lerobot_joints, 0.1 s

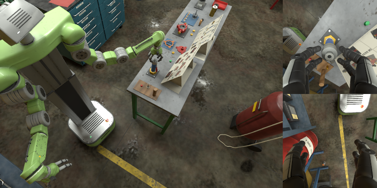R joints 27 -23 96 42 114 155 -3, 434 -377 215, 0 0 -100, 0 100 0, 126, tips 18 -74 147, 18 74 147, -18 74 147, -18 -74 147. L joints 64 29 41 41 57 -144 -136, 323 695 194, 0 1 -100, 63 78 1, 46, tips 20 31 146, 18 -31 147, -18 -29 146, -18 30 147. Torso joints 752. Base. Camera 794 -93 1261, -28 37 -88, 76 65 3
{"right_j1.pos": 27.1, "right_j2.pos": -23.3, "right_j3.pos": 96.4, "right_j4.pos": 42.2, "right_j5.pos": 114.2, "right_j6.pos": 154.6, "right_j7.pos": -2.9, "right_grip.pos": 100, "right_thumb_x.pos": 18.4, "right_thumb_y.pos": -73.8, "right_thumb_z.pos": 146.7, "right_index_x.pos": 18.4, "right_index_y.pos": 73.6, "right_index_z.pos": 146.7, "right_middle_x.pos": -18.4, "right_middle_y.pos": 73.6, "right_middle_z.pos": 146.7, "right_ring_x.pos": -18.4, "right_ring_y.pos": -73.6, "right_ring_z.pos": 146.7, "left_j1.pos": 64.0, "left_j2.pos": 29.1, "left_j3.pos": 41.3, "left_j4.pos": 41.0, "left_j5.pos": 56.9, "left_j6.pos": -144.1, "left_j7.pos": -136.2, "left_grip.pos": 36, "left_thumb_x.pos": 19.6, "left_thumb_y.pos": 30.8, "left_thumb_z.pos": 146.2, "left_index_x.pos": 18.4, "left_index_y.pos": -30.8, "left_index_z.pos": 146.7, "left_middle_x.pos": -18.4, "left_middle_y.pos": -29.2, "left_middle_z.pos": 146.2, "left_ring_x.pos": -18.4, "left_ring_y.pos": 29.6, "left_ring_z.pos": 146.7, "t1.pos": 752.1, "forward.pos": 0.0, "left.pos": 0.0, "turn_left.pos": 0.0}

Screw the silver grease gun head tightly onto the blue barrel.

{"right_j1.pos": 27.1, "right_j2.pos": -23.3, "right_j3.pos": 96.4, "right_j4.pos": 42.2, "right_j5.pos": 114.2, "right_j6.pos": 154.6, "right_j7.pos": -2.8, "right_grip.pos": 100, "right_thumb_x.pos": 18.4, "right_thumb_y.pos": -73.8, "right_thumb_z.pos": 146.7, "right_index_x.pos": 18.4, "right_index_y.pos": 73.6, "right_index_z.pos": 146.7, "right_middle_x.pos": -18.4, "right_middle_y.pos": 73.6, "right_middle_z.pos": 146.7, "right_ring_x.pos": -18.4, "right_ring_y.pos": -73.6, "right_ring_z.pos": 146.7, "left_j1.pos": 64.2, "left_j2.pos": 29.2, "left_j3.pos": 44.8, "left_j4.pos": 36.6, "left_j5.pos": 56.8, "left_j6.pos": -143.4, "left_j7.pos": -122.4, "left_grip.pos": 46, "left_thumb_x.pos": 19.1, "left_thumb_y.pos": 36.6, "left_thumb_z.pos": 146.2, "left_index_x.pos": 18.4, "left_index_y.pos": -37.2, "left_index_z.pos": 146.7, "left_middle_x.pos": -18.4, "left_middle_y.pos": -40.1, "left_middle_z.pos": 146.1, "left_ring_x.pos": -18.4, "left_ring_y.pos": 37.8, "left_ring_z.pos": 146.6, "t1.pos": 752.0, "forward.pos": 0.1, "left.pos": -0.2, "turn_left.pos": 0.0}
